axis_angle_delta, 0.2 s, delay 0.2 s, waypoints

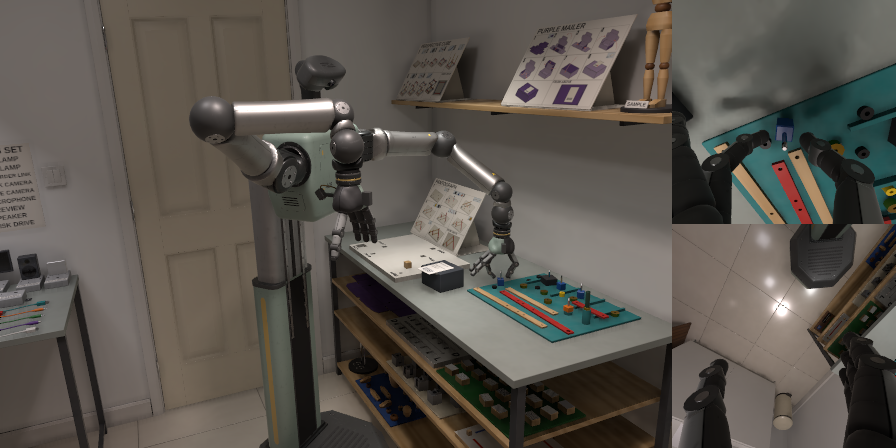R 379 -347 405, 0 -1 -100, 0 100 -1, 126, tips 0 -75 145, 23 74 147, 0 74 147, -23 74 147. L 514 491 51, 0 0 -100, 91 41 0, 34, tips 0 27 145, 23 -103 129, 0 -25 147, -23 -103 129. Base. Camera 1006 -1402 800, -51 81 -27, 85 52 -5

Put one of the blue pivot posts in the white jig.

right position: 0.0 0.0 0.0; rotation: 0.97 0.14 -0.19 0.4
left position: 0.0 0.0 -1.2; rotation: -0.46 -0.86 0.21 0.1; gripper: 3.3; thumb: 0.0 0.0 0.0; index: 0.0 0.0 0.0; middle: 0.0 0.1 0.0; ring: 0.0 0.0 0.0
base: 0.0 0.0 0.0
